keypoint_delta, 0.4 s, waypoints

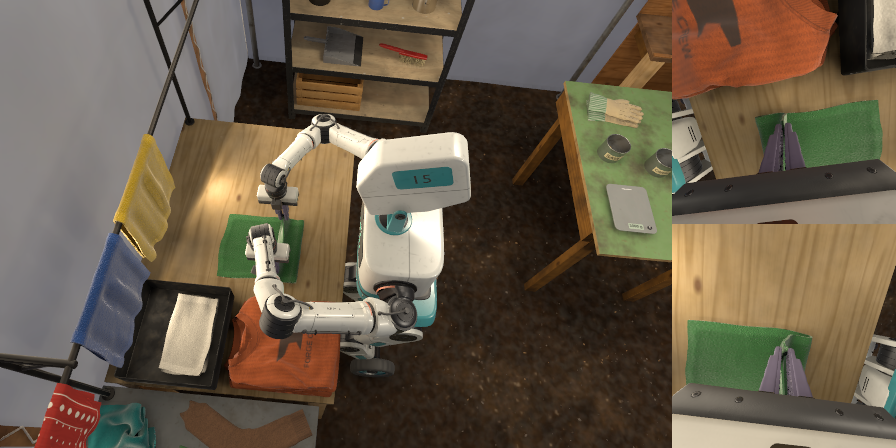R -108 1418 751, 8 100 0, 99 -8 -9, 10. L -127 1419 548, 8 100 -1, -99 8 9, 5. Base. Camera 2304, 5 89 45, 100 -6 0

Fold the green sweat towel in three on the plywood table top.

R489512504515500498506498499 L489512504507500499516496498 B500500500
